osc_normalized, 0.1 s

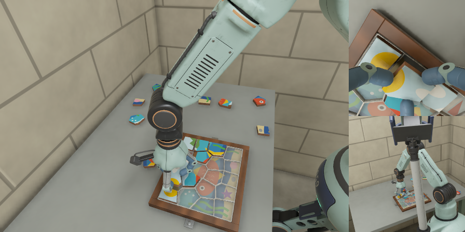R 470 127 40, 0 0 -100, 13 -99 0, 39, tips 0 -26 132, 24 14 133, -25 14 133. Base. Camera 315 467 580, 29 -71 -64, -94 -33 -5

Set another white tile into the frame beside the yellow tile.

[0.004, 0.003, -0.018, 0.000, 0.000, 0.000, 0.65, 0.000, 0.000, 0.000, 0.000, 0.000, 0.000, 0.000, 0.000, 0.000, 0.000, 0.000, 0.000]
